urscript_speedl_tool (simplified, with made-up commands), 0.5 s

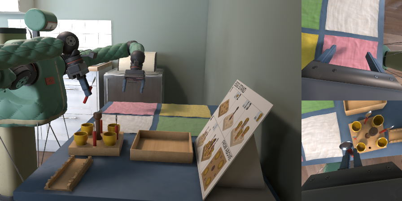R -248 226 1135, 35 94 0, -2 0 -100, 11. L -97 300 1590, -11 84 -53, -98 0 20, 92. Base. Camera 419, 0 22 98, 100 -2 0

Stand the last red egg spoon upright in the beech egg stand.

right: speedl(in_tool([-0.054, 0.137, 0.040, 0.02, 0.62, -0.04]), a=5)
right: rq_move(240)
left: speedl(in_tool([0.101, -0.006, 0.065, 0.04, -0.05, -0.06]), a=5)
left: rq_move(56)
set_base([0.000, 0.000, 0.000])
